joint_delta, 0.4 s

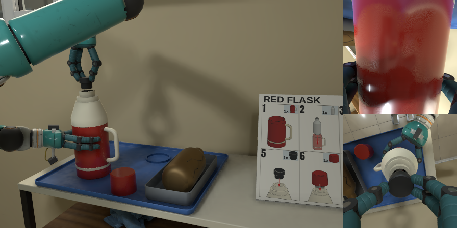R joints 115 64 -79 99 113 -94 -19, 450 -163 324, 1 2 -100, 20 98 2, 32, tips 0 -25 145, 12 24 146, -12 24 146. L joints 60 24 -78 108 -29 -51 -6, 451 -162 126, 72 -68 -14, 69 72 1, 104, tips 0 61 146, 12 -61 147, -12 -60 147. Torso joints 474. Base. Camera -357 -782 431, 90 38 -23, 38 -92 -3

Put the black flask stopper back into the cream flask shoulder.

R483504482515492534498485t500534484i500469487m500470487 L498499499497498501501485t500457497i500535499m500536499 B500500500
